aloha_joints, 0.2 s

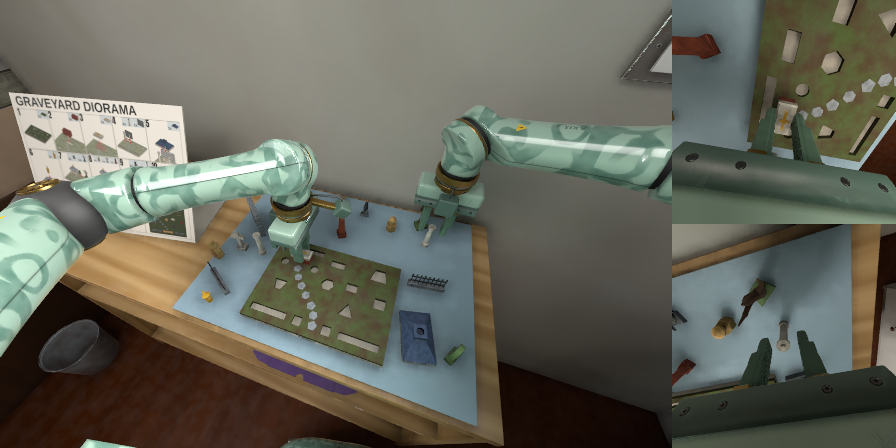R joints 107 29 -106 86 -111 91 -139, 561 -155 875, 0 1 -100, -22 -97 -1, 33. L joints 84 32 -80 106 115 -116 9, 477 118 856, 0 0 -100, -98 20 0, 21. Torso joints 249. Base. Camera 183 10 1282, 66 8 -74, 12 -99 0
[1.470, 0.562, -1.393, 1.849, 2.003, -2.023, 0.156, 0.19, 1.869, 0.515, -1.853, 1.505, -1.942, 1.596, -2.422, 0.30, 0.249, 0.000, 0.000, 0.000]

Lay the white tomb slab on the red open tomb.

[1.465, 0.561, -1.393, 1.846, 1.996, -2.020, 0.152, 0.00, 1.866, 0.515, -1.853, 1.505, -1.943, 1.594, -2.421, 0.30, 0.249, 0.000, 0.000, 0.000]
